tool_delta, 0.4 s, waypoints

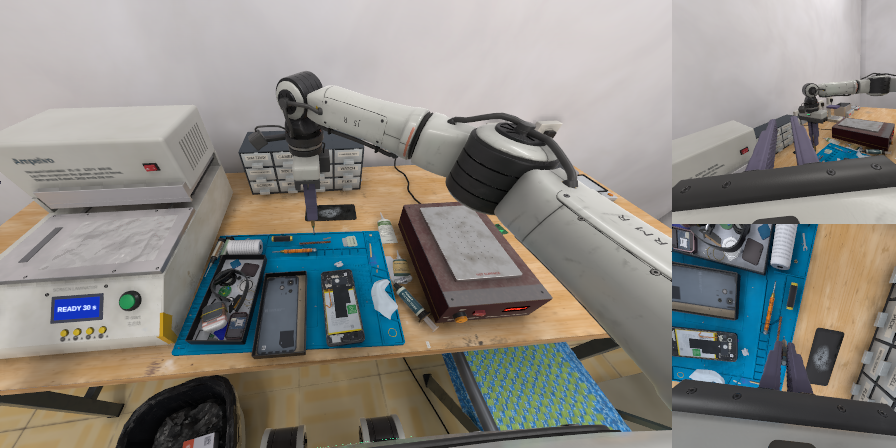R -58 375 403, 0 100 0, -8 0 100, 9. L -370 125 195, 62 -1 79, 79 0 -62, 24. Base. Head -5 46. Camera 480, 0 72 70, 100 0 0

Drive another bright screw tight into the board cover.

R484449490500499416491 L500500500 B500500500
